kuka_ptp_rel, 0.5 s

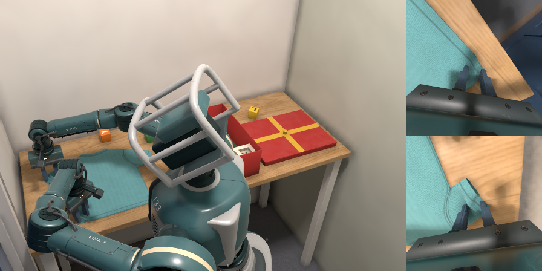R joints 87 29 -93 51 -89 84 -101, 616 -268 14, 1 1 -100, 84 55 1, 27. L joints 98 -8 -109 72 -77 74 -125, 436 -111 14, 1 0 -100, 38 93 0, 26. Torso joints 291. Base. Camera -77 695 1033, 11 -78 -61, -99 -15 2

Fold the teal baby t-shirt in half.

R: PTP_REL {A1 0.04, A2 1.45, A3 -0.09, A4 2.35, A5 -0.16, A6 -0.05, A7 0.91}
R: GRIP(16.3)
L: PTP_REL {A1 0.02, A2 -0.74, A3 0.12, A4 -0.38, A5 0.00, A6 0.16, A7 0.41}
L: GRIP(16.5)
